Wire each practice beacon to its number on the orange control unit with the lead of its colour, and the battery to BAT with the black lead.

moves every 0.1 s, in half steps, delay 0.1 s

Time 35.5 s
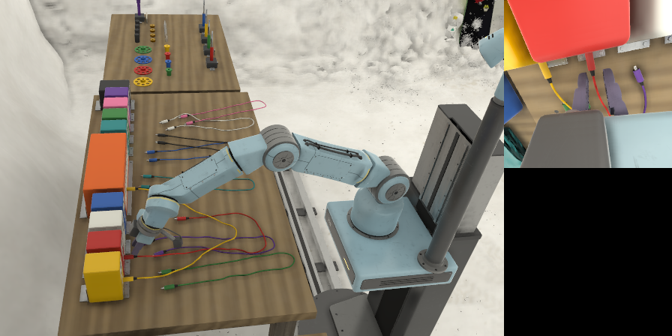C538 R440766490458590493484500599021e534684513

R557486574
R558500582500498498500
R558500580
R558500582
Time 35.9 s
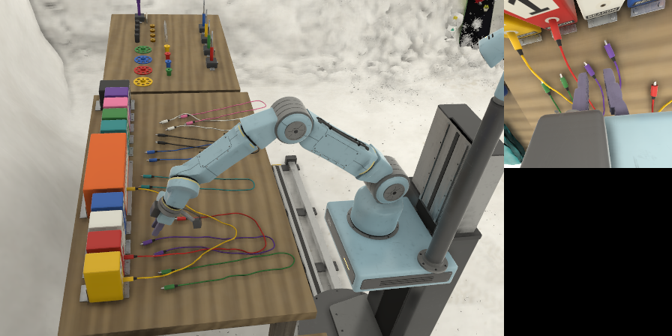C538 R453764507458590492483500599021e540670524

R558500582
R558500582
R558500582
R558502582
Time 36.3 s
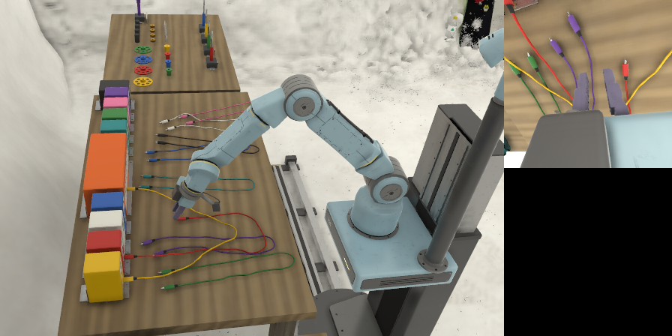C538 R464764523458590492483500599021e545663534

R554502578500498500500
R541500557
R528500539
R513500518
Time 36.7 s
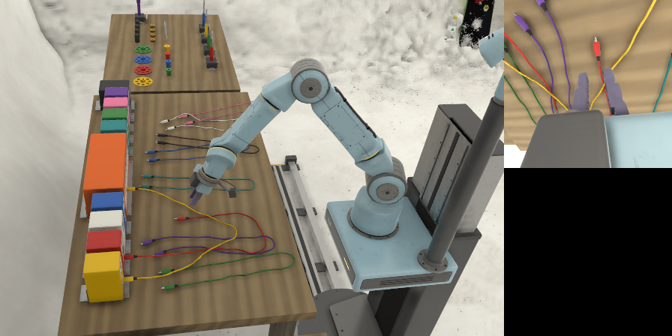C538 R475764538458590492483500598021e550657547

R505502507500500498500
hold
hold
R490518498
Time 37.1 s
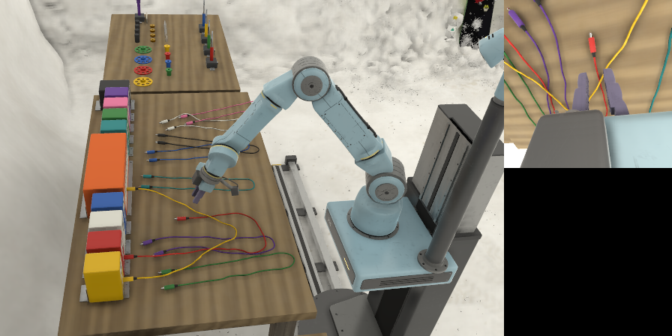C538 R476764540458591492482500598021e551657549

R480538497
R470560497500502500500
R464574496
R466570497
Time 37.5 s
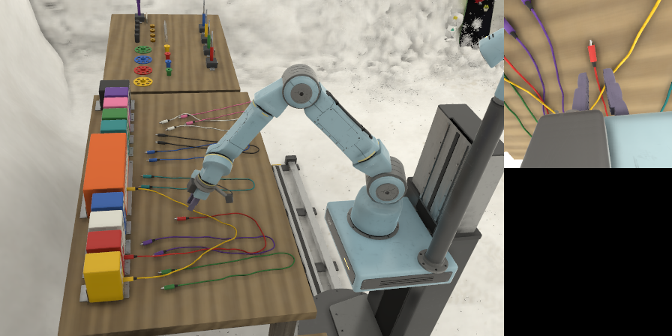C538 R470776539458591493483500599021e542666548

R474552498
R486532498
R492520499
R496508499500502500500
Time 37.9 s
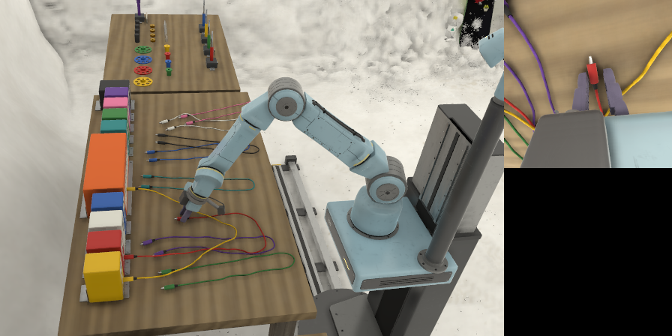C538 R466785538458591493483500599021e536673547

hold
R500502500500500500479
hold
hold
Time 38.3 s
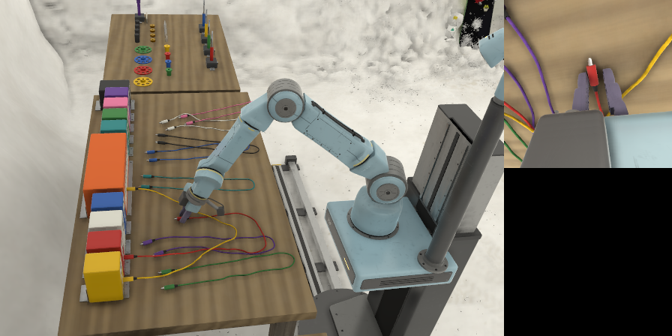C538 R466785539458591493484500599013e536673547

hold
hold
hold
hold
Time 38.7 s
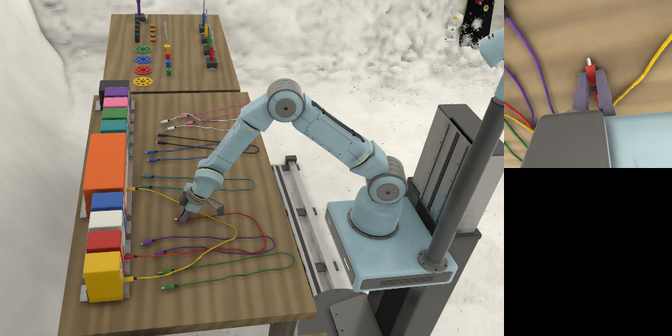C538 R466785538458591493484500599011e536673547

hold
R500484500
R500462500
R498434502
R492420501
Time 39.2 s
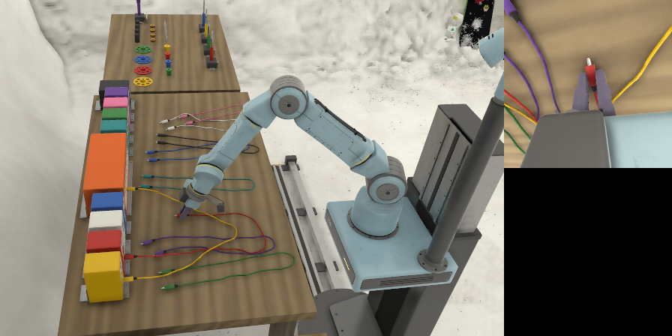C538 R466777538458591493484500599011e540668547

R466420507
R441436513
R418462519
R409486522
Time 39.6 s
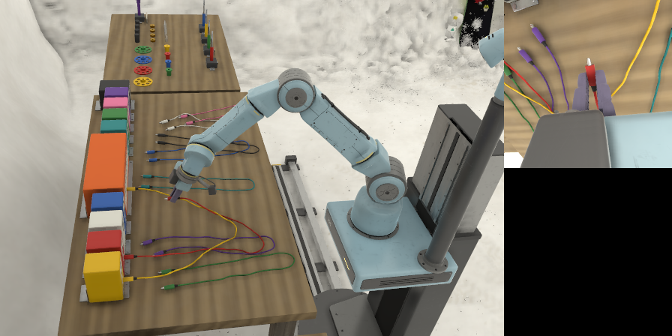C538 R454763541459591493484500599011e541668548

R403498523
R407500521
R426500516500502502500
R452500510
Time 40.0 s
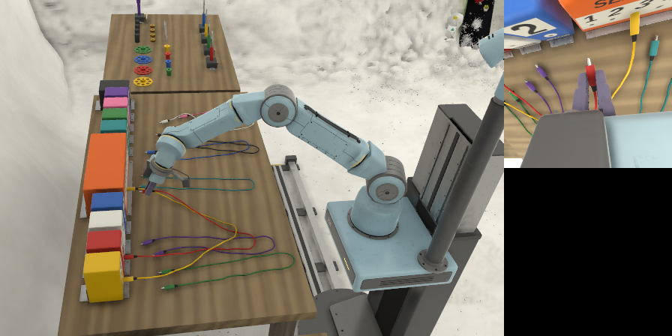C538 R435763545459591493484501599011e531683550

R477498506
hold
hold
hold
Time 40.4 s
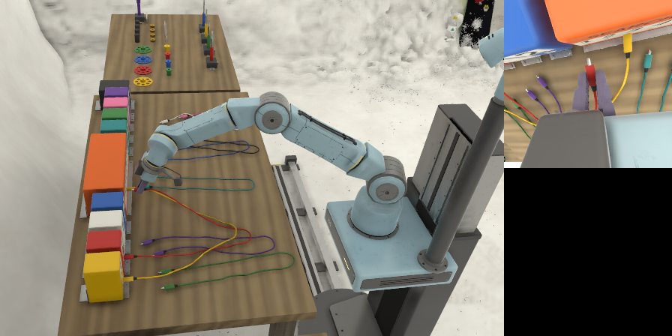C538 R432763546458590493484501599011e529686550

R498520500
R496540499
R492554499
R488554498
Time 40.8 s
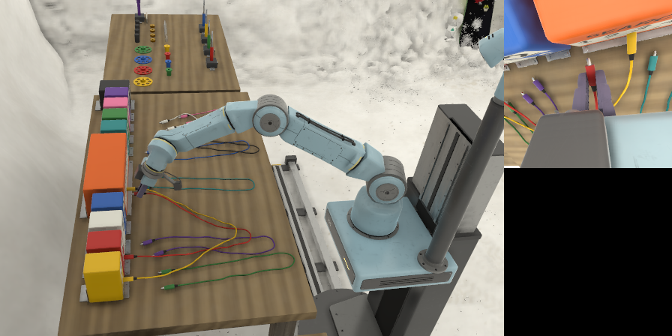C538 R431770546458591493485501599011e527690550

R480536497502500500500
R476516496
R477502494
R478500496
